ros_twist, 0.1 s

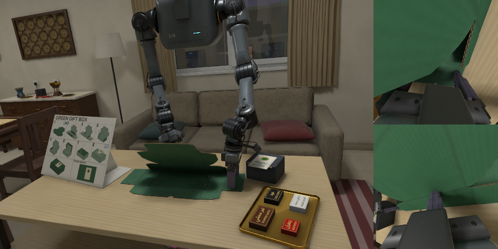R 469 22 70, 56 35 -75, 0 -91 -42, 0. L 505 277 16, 0 -6 -100, -100 1 0, 94. Base. Camera 1462 448 545, -90 -32 -29, -31 95 -10

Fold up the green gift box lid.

right_twist: {linear: {x: -0.196, y: 0.007, z: 0.072}, angular: {x: -0.10, y: -0.66, z: -0.29}}
right_gripper: {position: 0.000}
left_twist: {linear: {x: 0.000, y: 0.000, z: 0.000}, angular: {x: 0.00, y: 0.00, z: 0.00}}
left_gripper: {position: 0.094}
cmd_vel: {linear: {x: 0.000, y: 0.000}, angular: {z: 0.00}}
